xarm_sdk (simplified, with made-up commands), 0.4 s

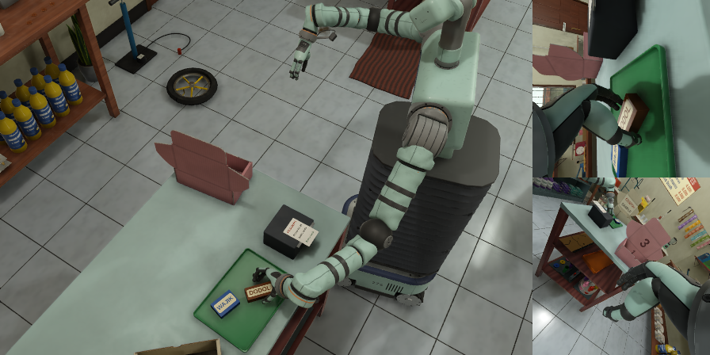R 493 -101 969, 2 10 -100, 26 96 10, 44, tips 13 11 105, 18 67 105, 3 67 106. L 390 665 824, 44 30 -85, -57 82 0, 57, tips 12 -5 105, 18 -75 106, 3 -74 106. Base. Camera 218 1237 2180, 17 -57 -80, -95 -30 2
right.set_servo_cartesian([493.3, -101.0, 969.3, 174.4, -0.3, 165.0])
right.set_gripper_position(459)
right.move_thumb(13.0, 11.2, 104.7)
right.move_index(17.7, 67.3, 105.3)
right.move_middle(3.5, 67.4, 105.6)
left.set_servo_cartesian([390.3, 665.2, 824.0, -179.7, 32.1, -145.1])
left.set_gripper_position(603)
left.move_thumb(12.5, -4.7, 104.6)
left.move_index(18.0, -74.6, 105.6)
left.move_middle(3.2, -74.4, 105.7)
base.move(0.0, 0.0, 0.0)

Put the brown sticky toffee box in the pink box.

right.set_servo_cartesian([493.3, -100.8, 969.2, 174.3, -0.4, 165.0])
right.set_gripper_position(454)
right.move_thumb(13.0, 11.4, 104.7)
right.move_index(18.1, 68.0, 105.2)
right.move_middle(3.5, 67.6, 105.2)
left.set_servo_cartesian([390.9, 665.2, 819.9, -179.8, 32.1, -145.1])
left.set_gripper_position(458)
left.move_thumb(12.6, -12.0, 104.6)
left.move_index(18.0, -67.7, 105.6)
left.move_middle(3.2, -65.8, 105.7)
base.move(0.1, 0.0, 0.0)
